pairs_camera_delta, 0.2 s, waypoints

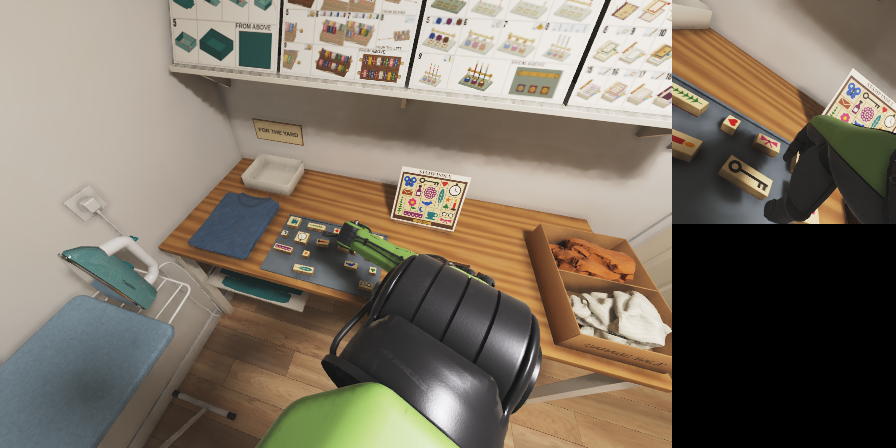R 75 77 930, 3 63 78, 39 -72 57, 37, tips 15 11 124, 15 82 126, 6 44 74, -10 40 66. Base. Head -52 49. Camera 828, 0 -66 -75

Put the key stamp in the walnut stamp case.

position x=+2 y=+1 z=-2 rotation rx=+0.2 ry=+0.0 rz=+0.0 grip=-1 thumb thumb_x=+0 thumb_y=+0 thumb_z=+0 index index_x=+0 index_y=+0 index_z=+0 middle middle_x=+0 middle_y=+0 middle_z=+0 ring ring_x=+0 ring_y=+0 ring_z=+0 | base forward=+25 left=+0 turn_left=+0.8 | head pan=+0.1 tilt=+0.0
